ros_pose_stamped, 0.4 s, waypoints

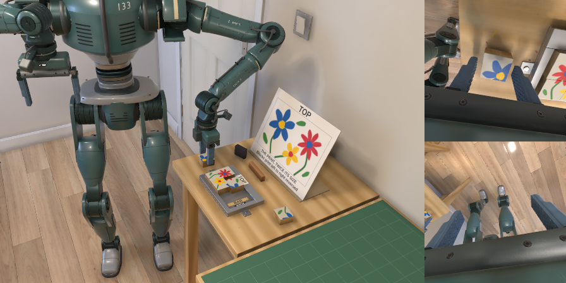R 396 -129 1147, 0 0 -100, 0 -100 0, 110. L 275 295 831, 0 1 -100, 97 24 0, 57. Base. Camera 1357 113 1666, -80 15 -58, 16 99 3
right_pose: {position: {x: 0.3958, y: -0.1293, z: 1.1471}, orientation: {x: -1.000, y: 0.000, z: 0.000, w: 0.000}}
right_gripper: {position: 0.1100}
left_pose: {position: {x: 0.2747, y: 0.2951, z: 0.8312}, orientation: {x: -0.618, y: -0.786, z: -0.003, w: 0.000}}
left_gripper: {position: 0.0568}
base: {forward: 0.0000, left: 0.0000, turn_left: 0.000}

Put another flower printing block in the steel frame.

right_pose: {position: {x: 0.3957, y: -0.1294, z: 1.1471}, orientation: {x: -1.000, y: 0.000, z: 0.000, w: 0.000}}
left_pose: {position: {x: 0.2745, y: 0.2953, z: 0.8231}, orientation: {x: -0.618, y: -0.786, z: -0.003, w: 0.000}}
base: {forward: -0.0001, left: 0.0001, turn_left: 0.000}
